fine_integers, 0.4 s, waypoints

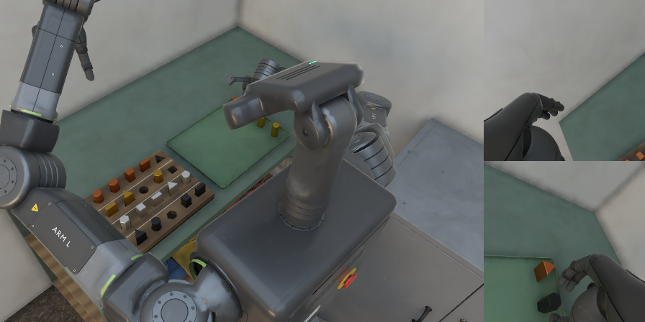R 535 -472 74, 0 0 -100, 83 -55 0, 40, tips 15 19 124, 23 74 126, 6 74 125, -10 40 66, -22 40 59. L 565 49 454, 0 0 -100, -100 0 0, 96, tips 15 12 123, 21 -106 124, 4 -106 125, -13 -107 122, -28 -104 102. Base. Camera -172 323 992, 44 -49 -75, -69 -72 7
53452,-47234,7367,27666,14826,-53,3996,1465,1927,12419,2342,7436,12561,577,7410,12497,-984,4002,6607,-2173,3952,5928,56541,4949,45414,22204,-22216,-5,9600,1510,1199,12309,2107,-10567,12423,400,-10621,12529,-1252,-10688,12155,-2813,-10439,10221,0,0,0

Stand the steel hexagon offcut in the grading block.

53505,-47099,7004,27663,14830,-48,3760,1470,2181,12420,2341,7144,12563,627,7206,12497,-989,4002,6568,-2158,3953,5934,56548,4963,45415,22201,-22214,-4,9600,1510,1198,12309,2107,-10567,12423,400,-10621,12529,-1252,-10688,12155,-2813,-10439,10221,-14,-5,2
